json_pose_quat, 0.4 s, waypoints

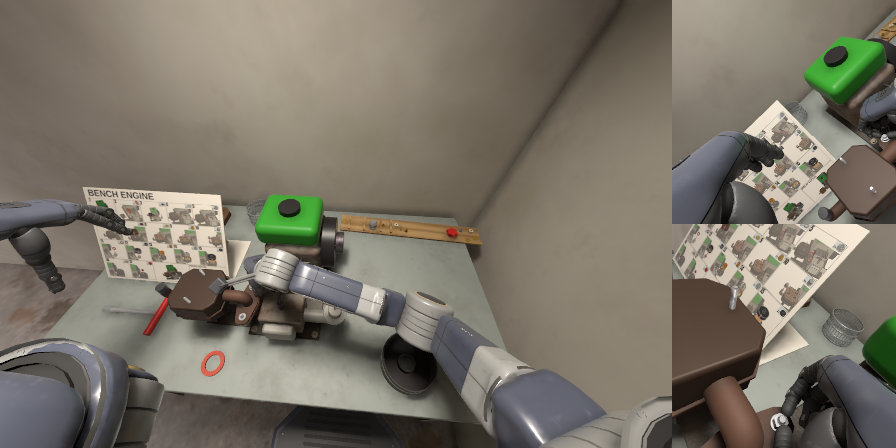R 385 255 107, -14 22 -96, 84 54 0, 1, tips 16 34 106, 19 58 107, 6 43 68, -9 40 60, -21 40 54. L 297 434 362, 0 0 -100, -98 17 0, 96, tips 15 12 123, 21 -106 124, 4 -106 125, -13 -107 122, -28 -104 102. Base. Head 5 47. Camera 112 8 675, 68 5 -73, 8 -100 0
{"right": {"position": [0.385, 0.255, 0.107], "rotation": [0.116, -0.473, -0.871, -0.063], "gripper": 0.001, "thumb": [0.016, 0.034, 0.106], "index": [0.019, 0.058, 0.107], "middle": [0.006, 0.043, 0.068], "ring": [-0.009, 0.040, 0.060], "little": [-0.021, 0.040, 0.054]}, "left": {"position": [0.297, 0.434, 0.362], "rotation": [0.001, 0.643, -0.766, -0.001], "gripper": 0.096, "thumb": [0.015, 0.012, 0.123], "index": [0.021, -0.106, 0.124], "middle": [0.004, -0.106, 0.125], "ring": [-0.013, -0.107, 0.122], "little": [-0.028, -0.104, 0.102]}, "base": [0.000, 0.000, 0.000], "head": [0.081, 0.821]}

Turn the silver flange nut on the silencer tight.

{"right": {"position": [0.385, 0.257, 0.106], "rotation": [0.120, -0.330, -0.936, -0.040], "gripper": 0.006, "thumb": [0.017, 0.031, 0.107], "index": [0.019, 0.061, 0.107], "middle": [0.006, 0.043, 0.070], "ring": [-0.010, 0.040, 0.062], "little": [-0.021, 0.040, 0.055]}, "left": {"position": [0.297, 0.435, 0.363], "rotation": [0.003, 0.643, -0.766, 0.001]}}
